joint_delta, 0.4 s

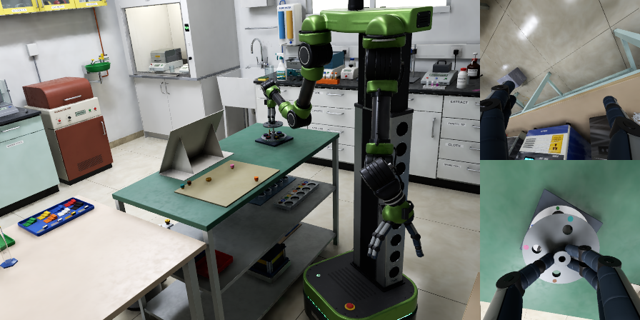R joints 89 20 96 -23 -85 -145, 51 -761 130, 2 2 -100, 62 79 3, 15, tips 0 -15 144, 12 16 147, -12 16 146. L joints 48 14 103 -37 -113 -69, 372 634 127, 25 28 -93, -95 23 -19, 126, tips 0 75 145, 12 -74 147, -12 -74 147. Torso joints 657. Base. Camera 1110 1389 848, -33 -87 -37, -92 39 -9

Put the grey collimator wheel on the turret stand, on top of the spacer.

R501489473499535515485t500518492i500483493m500483494 B500500500
